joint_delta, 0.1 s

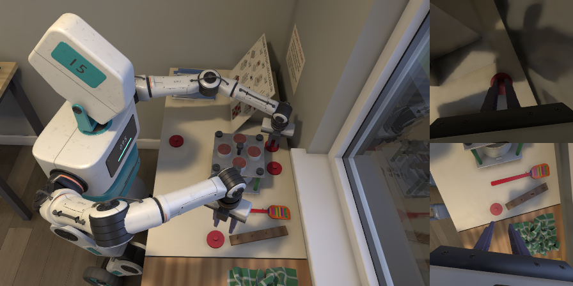R joints 127 17 -125 77 -50 80 145, 520 -121 193, 0 0 -100, 98 -17 0, 40. L joints 93 28 -111 38 95 -82 100, 630 397 23, 0 21 -98, 100 0 0, 18. Torso joints 252. Base. Camera 558 -571 1172, -12 61 -78, 97 25 5

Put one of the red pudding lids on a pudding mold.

L500500500500500500500482 B500500500
